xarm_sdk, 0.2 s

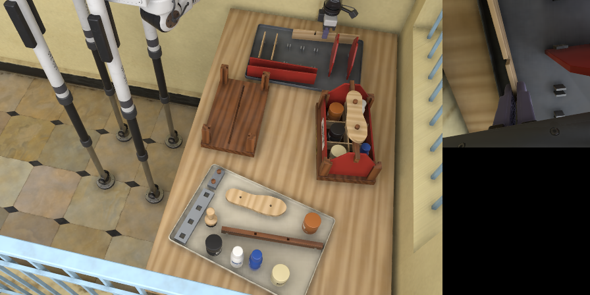R 796 330 41, 0 0 -100, 9 -100 0, 5. Base. Camera 678 -1031 1279, -12 51 -85, 97 22 0
arm.set_servo_cartesian([795.7, 329.8, 41.3, -179.9, 0.2, 5.2])
arm.set_gripper_position(36)
base.move(0.0, 0.0, 0.0)

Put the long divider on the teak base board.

arm.set_servo_cartesian([795.8, 329.6, 41.6, -180.0, 0.2, 5.2])
arm.set_gripper_position(0)
